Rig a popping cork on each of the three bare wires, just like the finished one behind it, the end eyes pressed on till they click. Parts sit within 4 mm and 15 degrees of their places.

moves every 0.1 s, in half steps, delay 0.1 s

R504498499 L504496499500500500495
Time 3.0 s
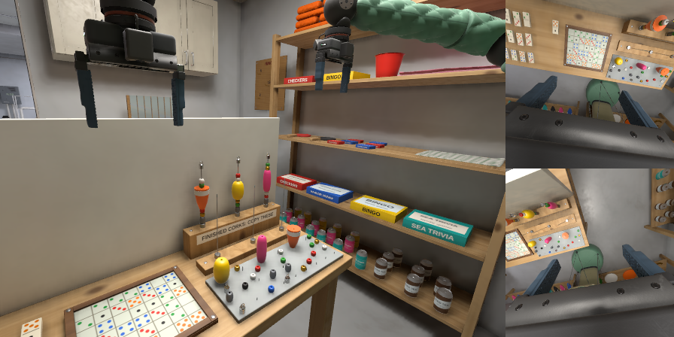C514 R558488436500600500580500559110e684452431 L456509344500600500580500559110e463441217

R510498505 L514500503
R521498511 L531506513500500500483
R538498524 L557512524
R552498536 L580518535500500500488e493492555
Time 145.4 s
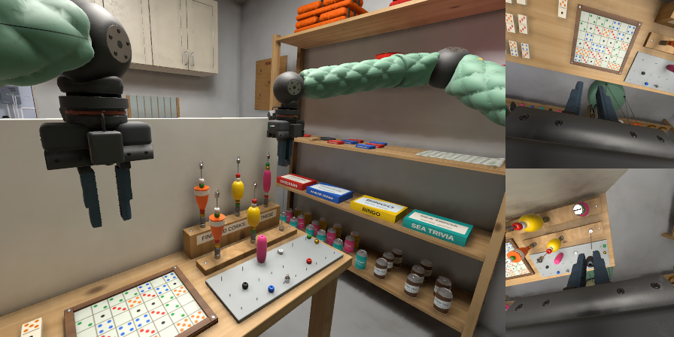C514 R525543426500600500577500563013e650468443 L453540325500600500578500563024e437501201

R501508499
R503502497
hold
hold
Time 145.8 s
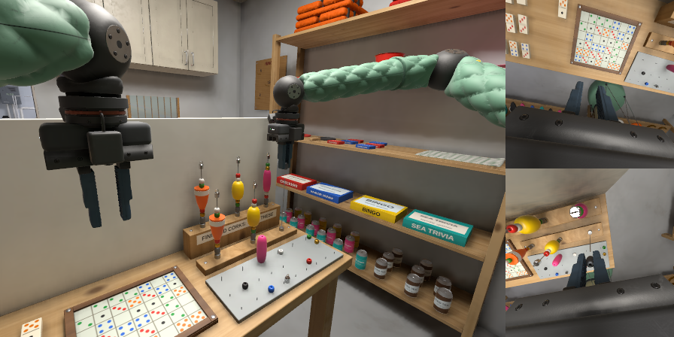C514 R525545426500600500577500564013e650468443 L453540325500600500578500563024e437501201

hold
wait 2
R501512499
R501526499
R503532500
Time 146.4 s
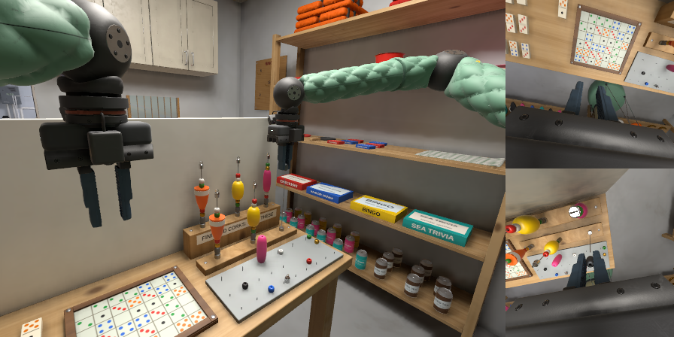C514 R525547426500600500577500564013e649470444 L453540325500600500578500563024e437501201

R503526500
R503520500e484512504
R503522497e484512504
R503532497e483518508
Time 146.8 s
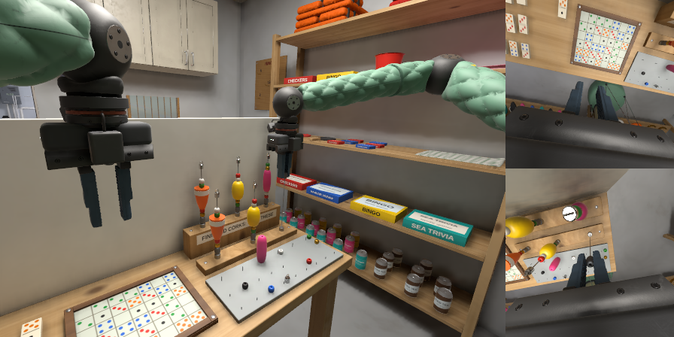C514 R525553426500600500577500564013e648471445 L453540325500600500578500563024e437501201

R503546500e480526510
R503546500e480526510
R503540500e481524509
R503522500
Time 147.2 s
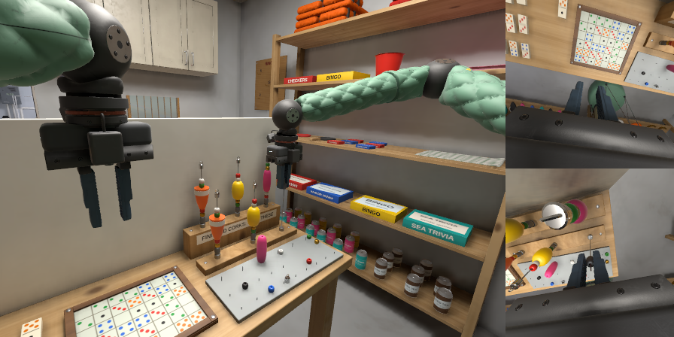C514 R525563426500600500577500564013e646475446 L453540325500600500578500563024e437501201

hold
hold
hold
R504496499500500500510
hold
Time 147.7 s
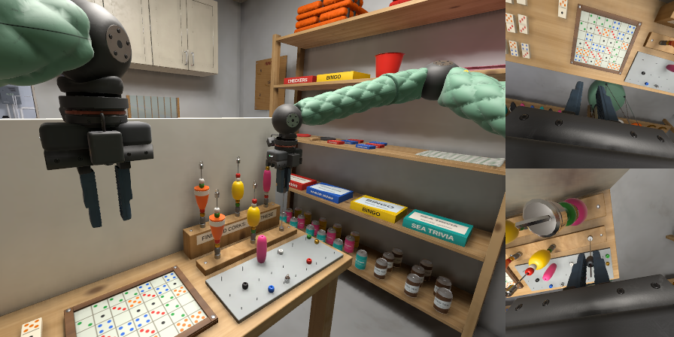C514 R525563426500600500577500564013e646476446 L453540325500600500578500563024e437501201

hold
R501498499
hold
hold
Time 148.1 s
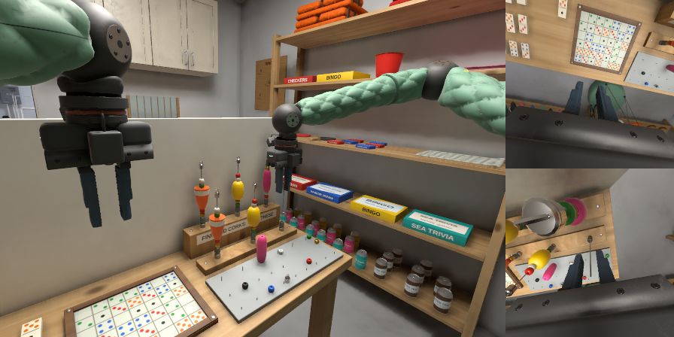C514 R525563426500600500577500564023e646476446 L453540325500600500578500563024e437501201

hold
R503478500
R503458500
R503440500
R504436499e499480490
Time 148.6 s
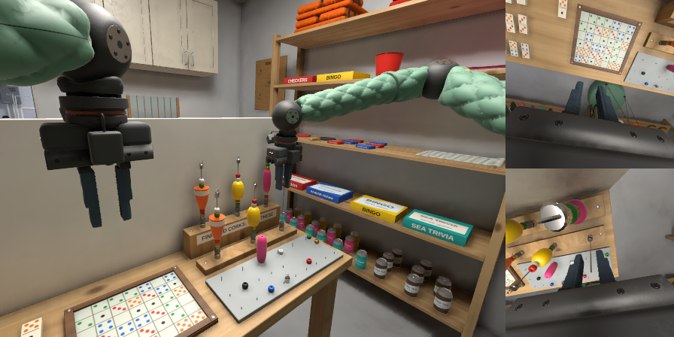C514 R525558426500600500577500564023e648473446 L453540325500600500578500563024e437501201

R506444492e499480490
R509458481e496486493
R518478457500498500500e499490496
R526488433500494500500e499490496
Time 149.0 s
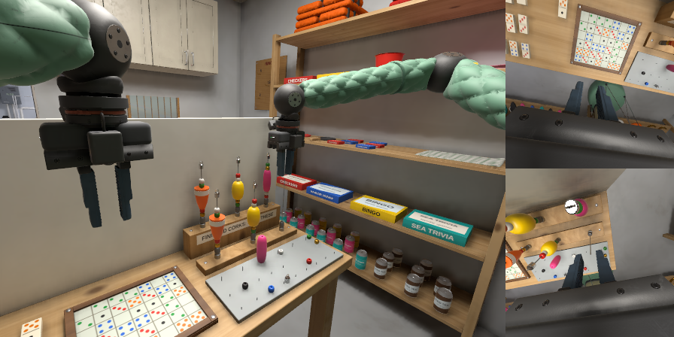C514 R526549424500600500577500564023e649469444 L453540325500600500578500563024e437501201

R534504415500492500500e496492496
R537520407500492500500e490498498
R537540404499492501500e484504501
R532552414499492501500e477512505
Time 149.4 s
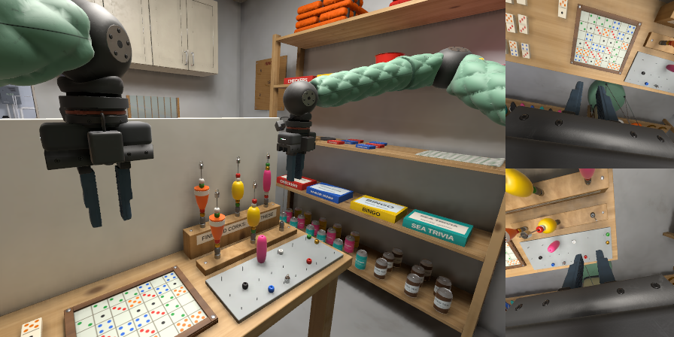C514 R532551406500600501574499568023e650467442 L453540325500600500578500563024e437501201

R530570424499490499500e467522508
R526578436499490499500e461528511
R521588449500492500500e458536514
R517592460499492501500e460542515
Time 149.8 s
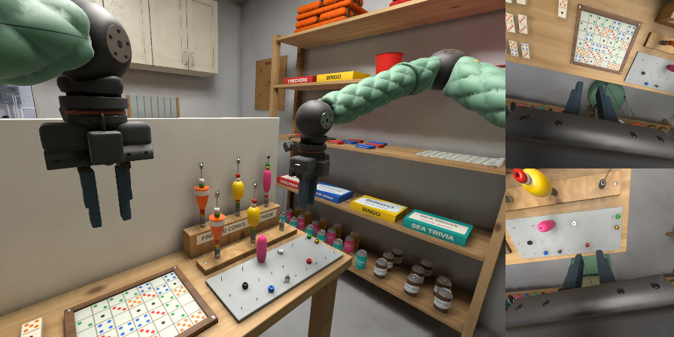C514 R538566391500600500569500572023e644471444 L453540325500600500578500563024e437501201

R511584474499492501500e461544514
R508572485500494500500e465540513
R506556492500496500500e468536510
R504544496e476530509
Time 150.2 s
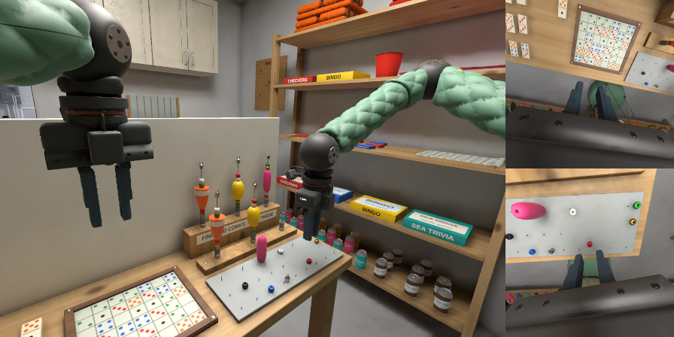C514 R539583387500600500566500575023e638478446 L453540325500600500578500563024e437501201

R504530499
R503520500
hold
hold
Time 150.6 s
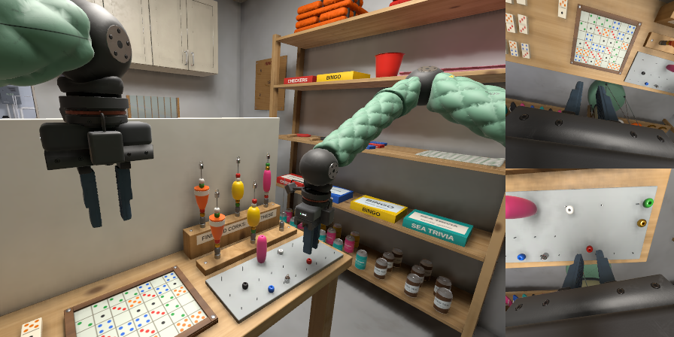C514 R539589386500600500565500576023e636480447 L453540325500600500578500563024e437501201

hold
R501512499
R501526499
R503536500
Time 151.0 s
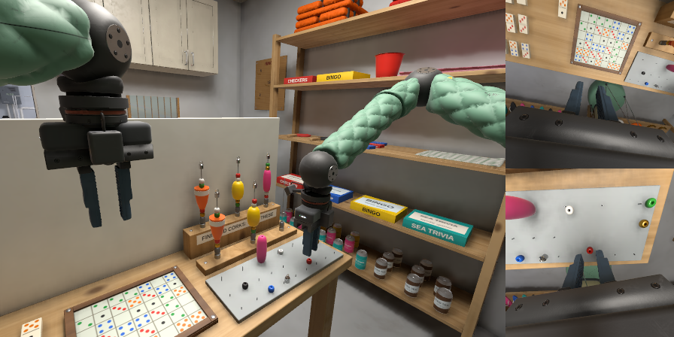C514 R539592386500600500565500576023e635482448 L453540325500600500578500563024e437501201

R503532500
R504524499
R501514499e484510501
R501506499
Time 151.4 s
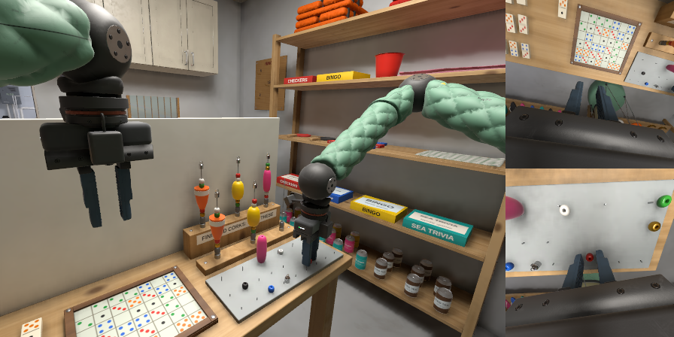C514 R539598386500600500565500576023e633485448 L453540325500600500578500563024e437501201

hold
hold
R503496500500500500477
hold
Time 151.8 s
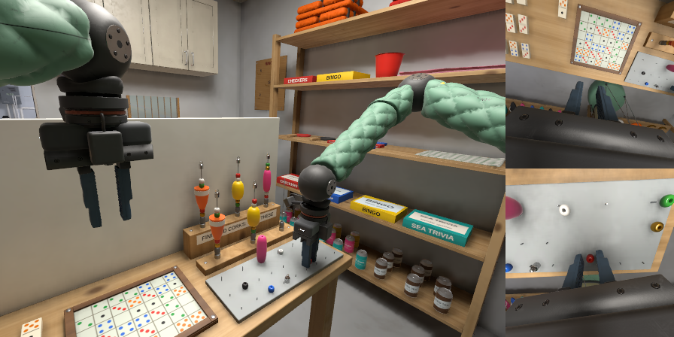C514 R539598386500600500565500576020e633485448 L453540325500600500578500563024e437501201

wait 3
R503498500
hold
hold
R503482500
R503462500
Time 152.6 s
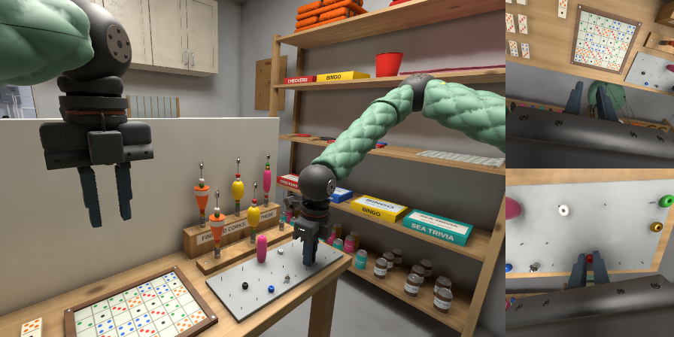C514 R539598386500600500565500576012e633485448 L453540325500600500578500563024e437501201

R501438501500502500500
R498420507500504500500e520464490
R495400521500508500500e532456487
R491392532500508500500e535458487
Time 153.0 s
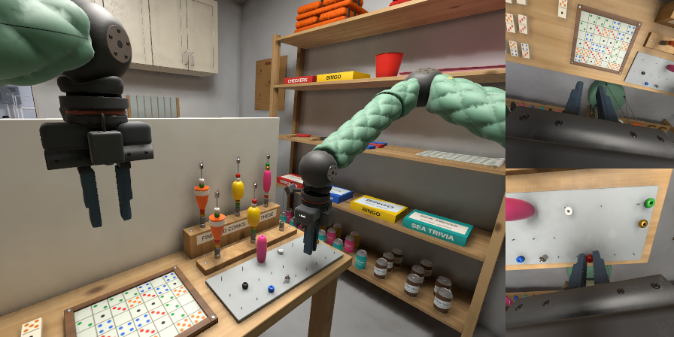C514 R539585388500600500567500575012e639477446 L453540325500600500578500563024e437501201

R487392545500508500500e534468490
R482400554500510500500e530472492
R479406566500510500500e524478491
R477412573500508500500e516484494
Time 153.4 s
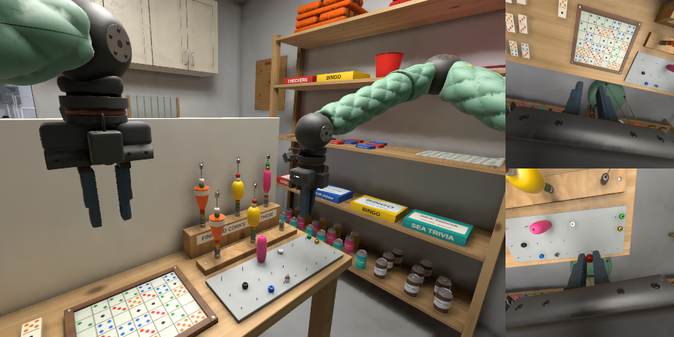C514 R536564397500600500572500570012e648470444 L453540325500600500578500563024e437501201

R475420580500508500500e510490496
R473428584500510500500e503494497
R475444580501508501500e494500500
R478458571501506501500e487504501
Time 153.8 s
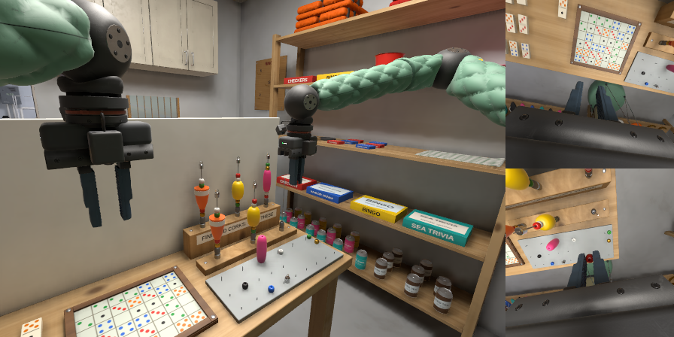C514 R530549414500600499576500565012e651467443 L453540325500600500578500563024e437501201

R483478559503504500500e484508504
R487494545e480512505
R493506525e481514506
R500512508e487514506
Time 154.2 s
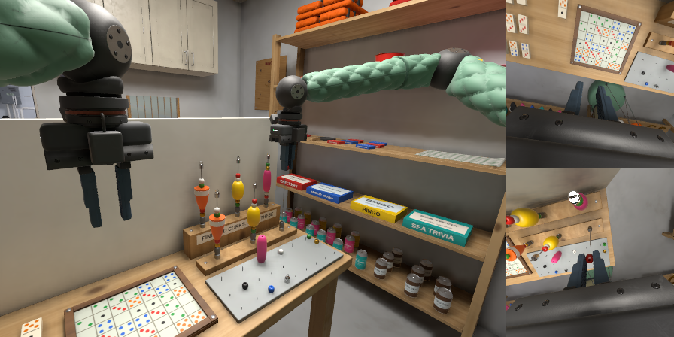C514 R526545425500600500577500564012e650468443 L453540325500600500578500563024e437501201

Re487510504
R503502500
hold
hold
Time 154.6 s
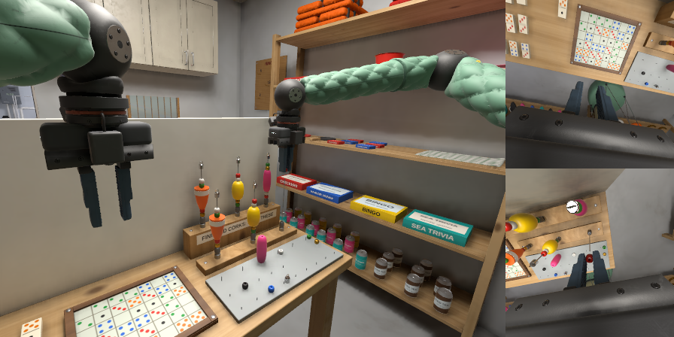C514 R526547425500600501577500564012e649469443 L453540325500600500578500563024e437501201

R504510499
R504522499
R504524499
R504518499
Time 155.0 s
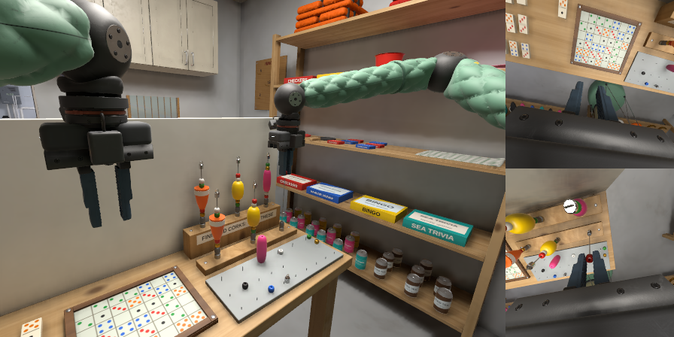C514 R526551425500600501577500564012e649470444 L453540325500600500578500563024e437501201

R504518499
R503522497
R501534499e481518506
R503542500e480520508
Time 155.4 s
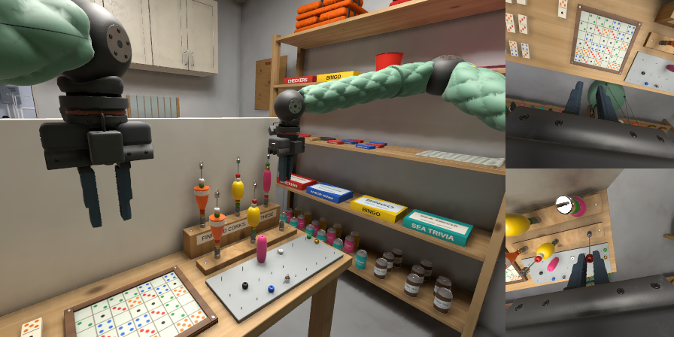C514 R526556425500600501577499564012e648473445 L453540325500600500578500563024e437501201

R503542500e481522509
R503532500e483520508
R503520500
hold
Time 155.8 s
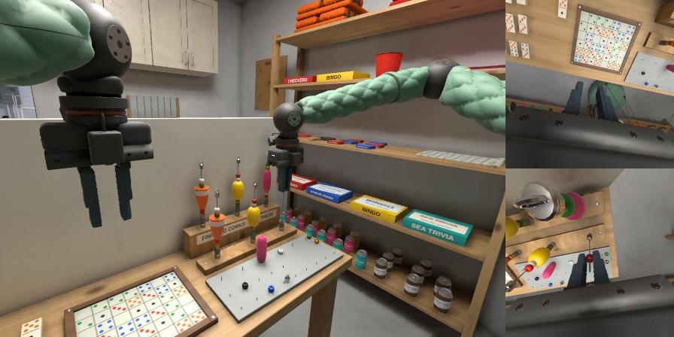C514 R526564425500600501577499564012e647475446 L453540325500600500578500563024e437501201

hold
hold
R504496499499500501510
hold
R503498500
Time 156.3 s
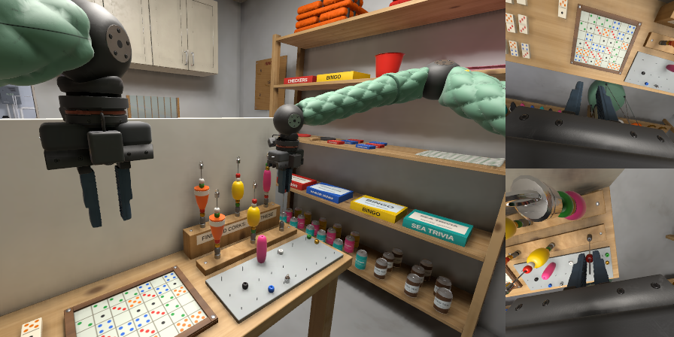C514 R526563425500600500577500564023e647476446 L453540325500600500578500563024e437501201

hold
hold
hold
R501476499
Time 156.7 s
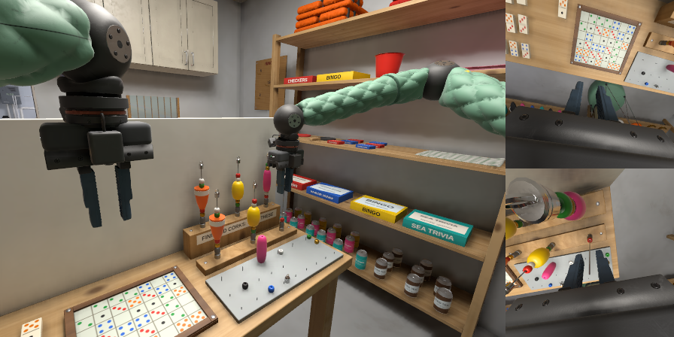C514 R526564425500600500577500564022e647476446 L453540325500600500578500563024e437501201

R503454500
R503436500e496478490
R503432497
R502442487500498500500
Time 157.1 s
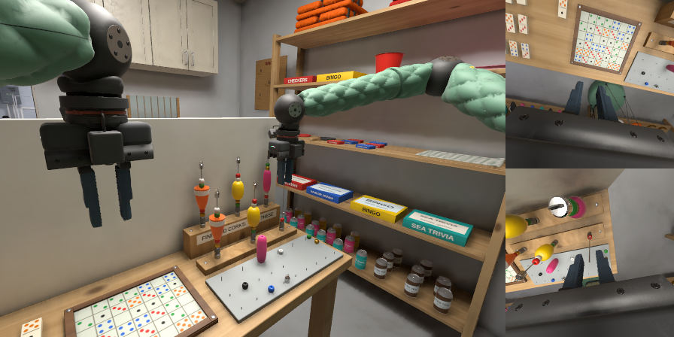C514 R526553425500600500577500564022e649471444 L453540325500600500578500563024e437501201

R500462476500494500500
R497484452500484500500
R492502429500474500500
R491528416500466500500e450508499
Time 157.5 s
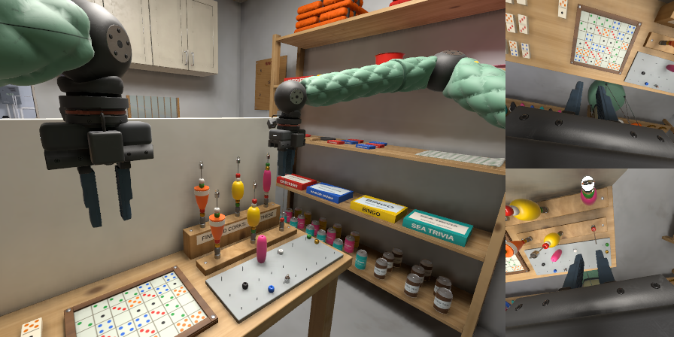C514 R525549416500600500570500572022e646469443 L453540325500600500578500563024e437501201

R491548419500462500500e445518502
R493570427500460500500e444532507
R497582443500460500500e446546512
R498592456500460500500e448554515
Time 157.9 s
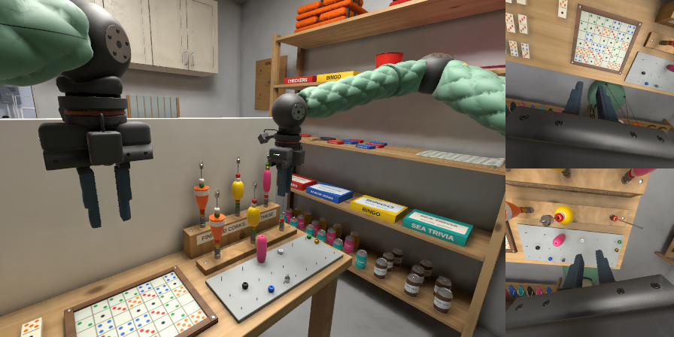C514 R523562401500600501547499588022e637473444 L453540325500600500578500563024e437501201

R499594469499462501500e451560515
R501590477499464501500e460558515
R501574486500470500500e465550513
R502560493500480500500e470544508
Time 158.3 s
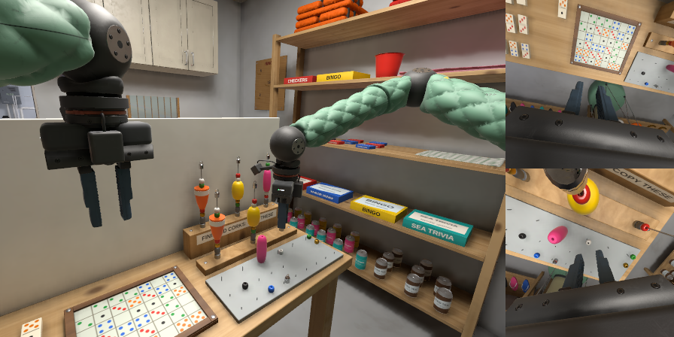C514 R522581396500600500524500597022e630483447 L453540325500600500578500563024e437501201

R502550496500488500500e477536507
R503532500
R503522500
hold
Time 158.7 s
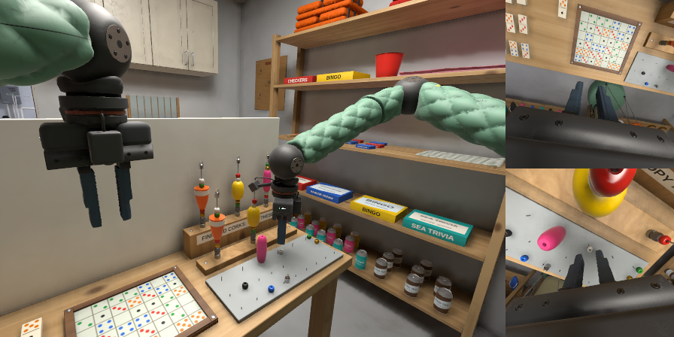C514 R522589396500600500519500598022e628488448 L453540325500600500578500563024e437501201

hold
R501496499
hold
R503500500
R504512499
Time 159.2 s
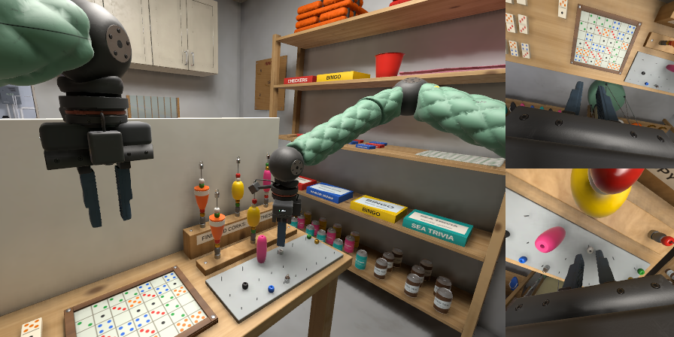C514 R522590396500600500519500598022e628488448 L453540325500600500578500563024e437501201

R504526499
R504532499
R503532500
R503524500
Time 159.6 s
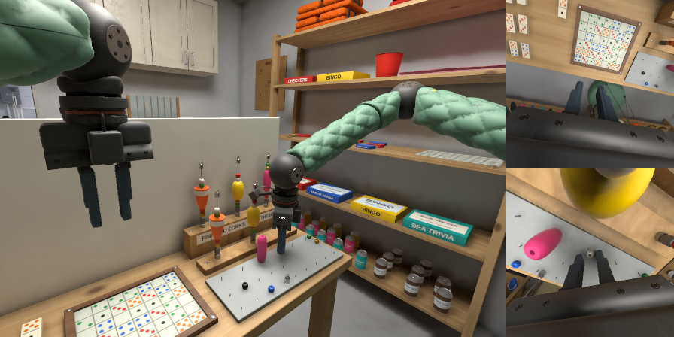C514 R522596396500600500519500598022e626492449 L453540325500600500578500563024e437501201

R501516499
Re489506499
hold
R503496500
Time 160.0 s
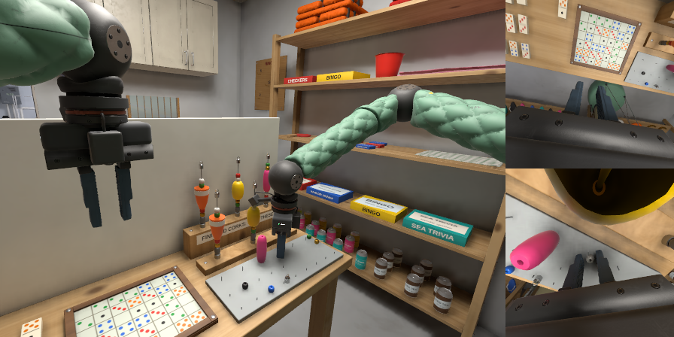C514 R522598396500600500519500598022e625493449 L453540325500600500578500563024e437501201

R503498500500500500477
R503498500
hold
hold
hold
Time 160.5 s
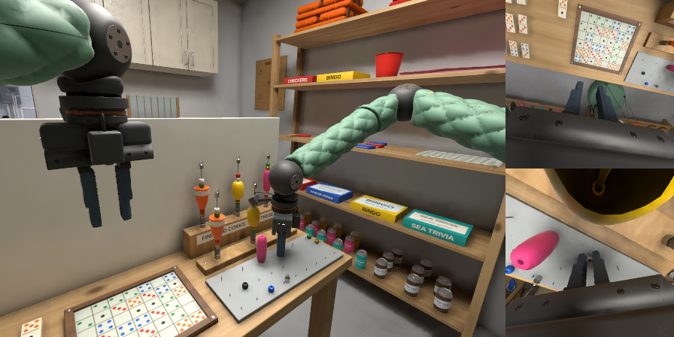C514 R522598396500600500519500598012e625493449 L453540325500600500578500563024e437501201

hold
R503482500
R503464500
R503442500500508500500
R503426503500516500500e512466492
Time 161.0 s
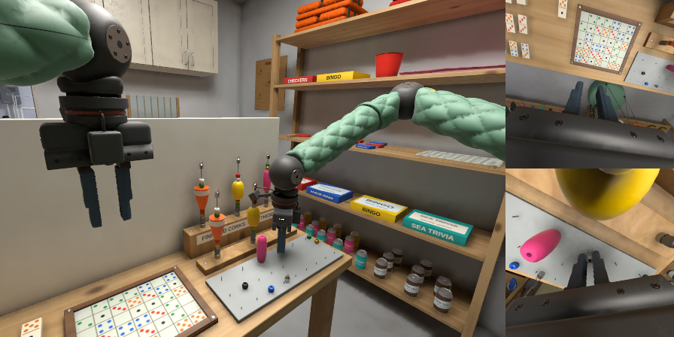C514 R522592396500600500521500598012e627490449 L453540325500600500578500563024e437501201

R504408510500528500500e519452488
R505394517500534500500e526448487
R506390524500538500500e530452489
R507392534500538500500e533454489
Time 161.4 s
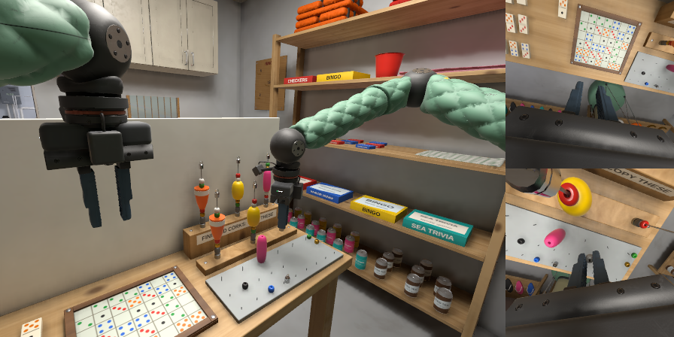C514 R523572399500600500542500591012e634479446 L453540325500600500578500563024e437501201

R508400544500538500500e533460489
R510404553500538500500e534466490
R511414563500536500500e533472492
R511422568500536500500
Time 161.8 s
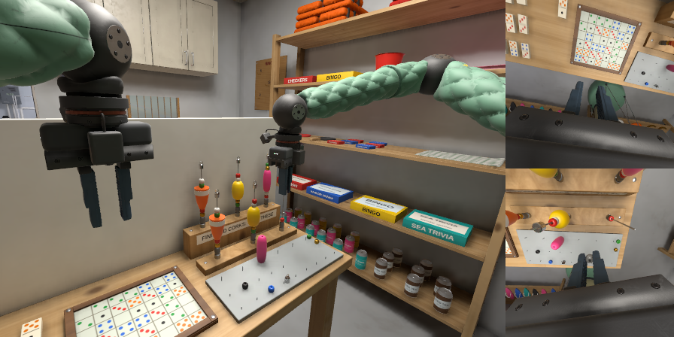C514 R524551412500600500567500575012e643470444 L453540325500600500578500563024e437501201

R511442568500532500500
R511462563500524500500
R510484553503514500500
R508500539
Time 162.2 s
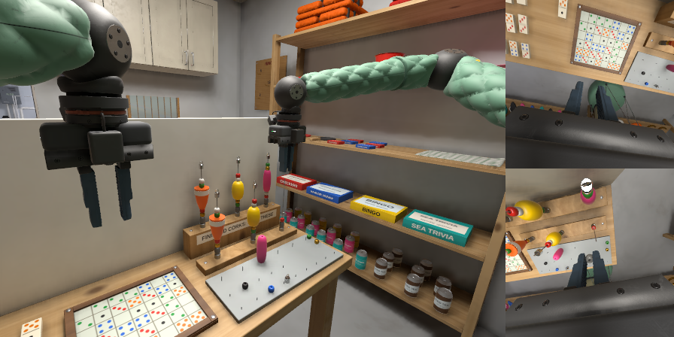C514 R526545423500600500577500564012e649468443 L453540325500600500578500563024e437501201

R505510520500502500500
R504512507
R503508500
Re485500498
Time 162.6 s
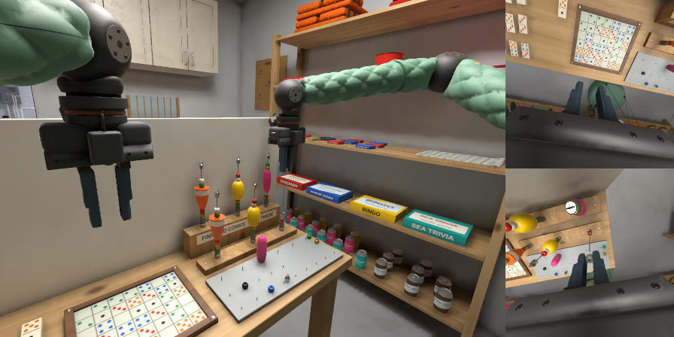C514 R526547425500600500577500563012e650470444 L453540325500600500578500563024e437501201

hold
hold
R503508500
R503520500
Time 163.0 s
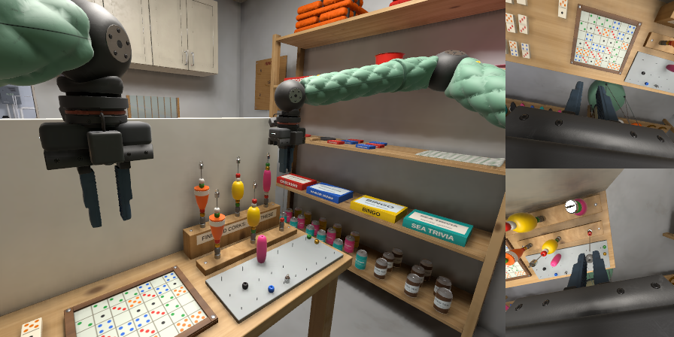C514 R526548425500600500577500563012e650469444 L453540325500600500578500563024e437501201

R503524500
R503518500
R501516499
R503522497
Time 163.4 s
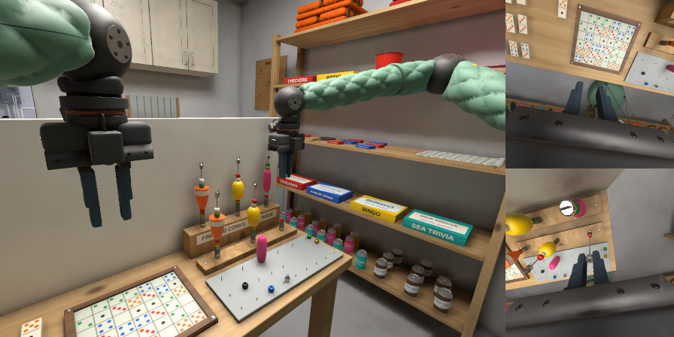C514 R526553425500600500577500563012e649472445 L453540325500600500578500563024e437501201

R504534499
R503542500e480520508
R503540500
R501532499
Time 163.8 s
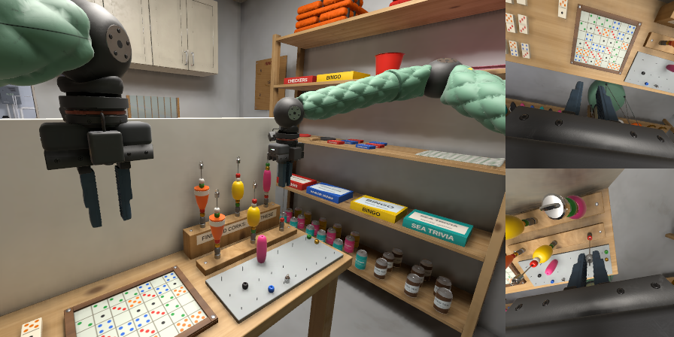C514 R526561425500600500577500563012e647474446 L453540325500600500578500563024e437501201

R504520499
hold
hold
hold
R501496499500500500510
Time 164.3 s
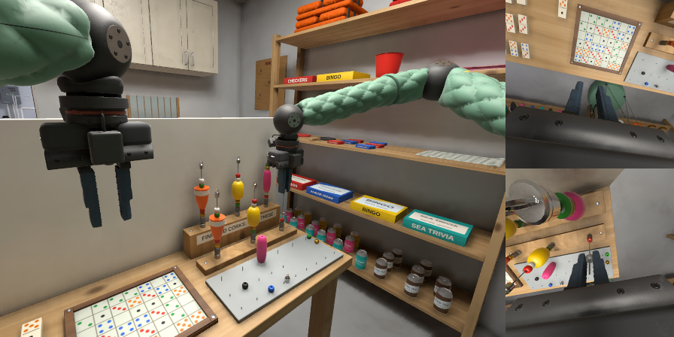C514 R526563425500600500577500563012e647476447 L453540325500600500578500563024e437501201

hold
hold
hold
hold
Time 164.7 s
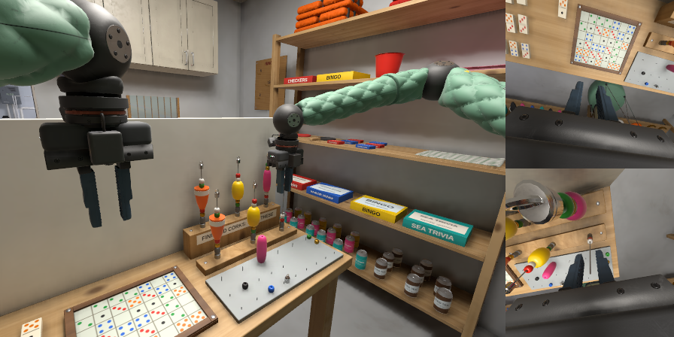C514 R526563425500600500577500564022e647476447 L453540325500600500578500563024e437501201

hold
R503476500
R503456500
R503438500e499480490
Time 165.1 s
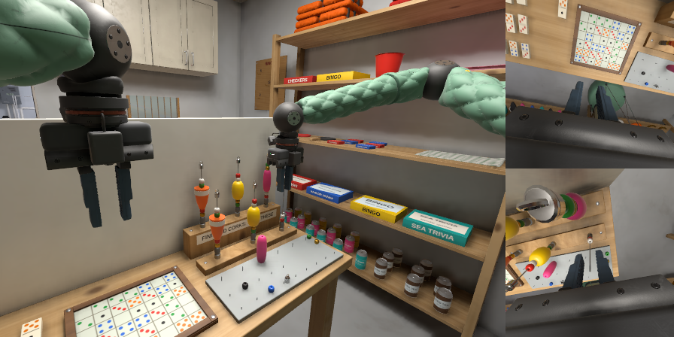C514 R526559425500600500577500563022e648474446 L453540325500600500578500563024e437501201

R503432497500500500516e498476489
R498438486
R491452473
R478464447
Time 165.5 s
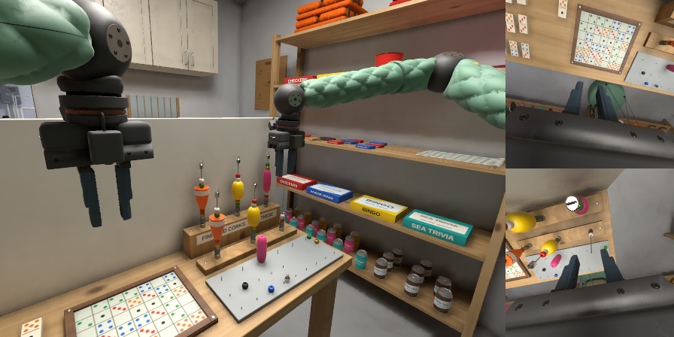C514 R524547422500600500577500563038e648469444 L453540325500600500578500563024e437501201

R465468423e440476482
R458484403e425476477
R457502396e418484478
R461526403e417500483
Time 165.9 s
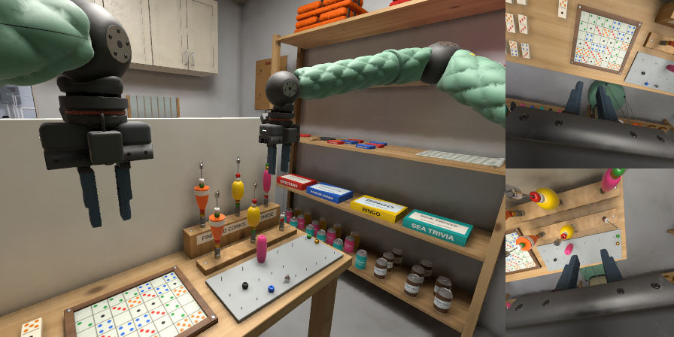C514 R516545405500600500577500563038e636463439 L452540325500600500578500563024e437501201

R464544416e417510486
R472570431e424524494
R478584447e428534498
R488588463
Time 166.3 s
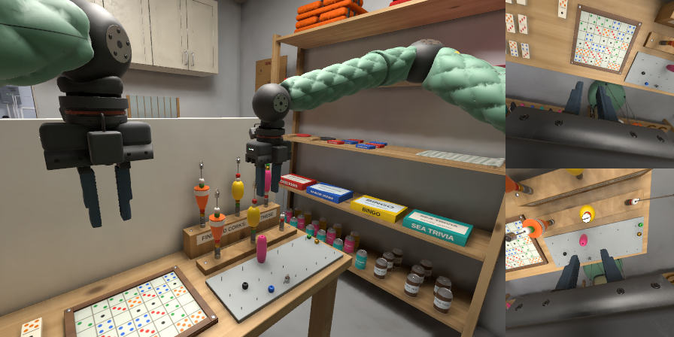C514 R510558390500600500577500563038e622466437 L453540325500600500578500563024e437501201

R494580478
R499566487
R502550496501500501500e470530503
R501534499e477522502
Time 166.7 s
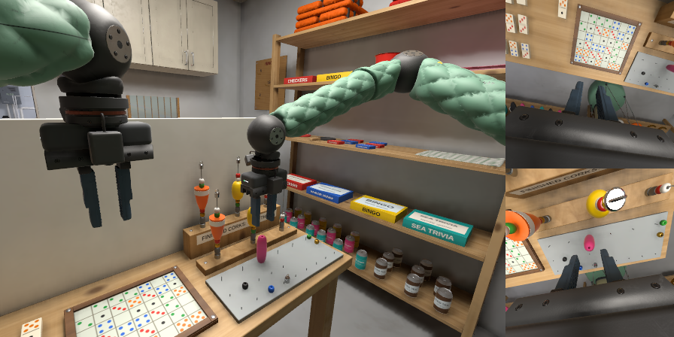C514 R508573387500600500577500563038e615472438 L453540325500600500578500563024e437501201

R504522499e483518502
Re487514501
R503500500
hold
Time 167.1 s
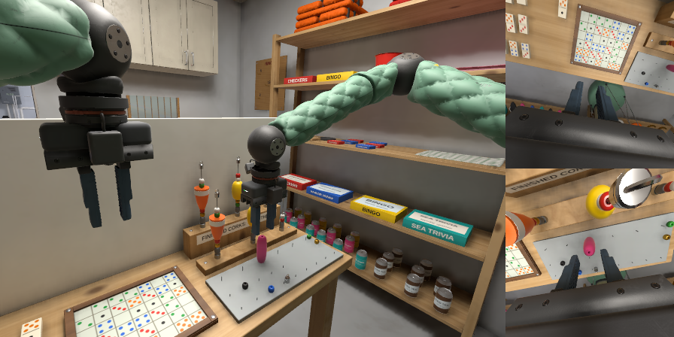C514 R508576387500600500577500563038e614473438 L453540325500600500578500563024e437501201

hold
R501514499
R500532500
R501546501
R501548501e474532504
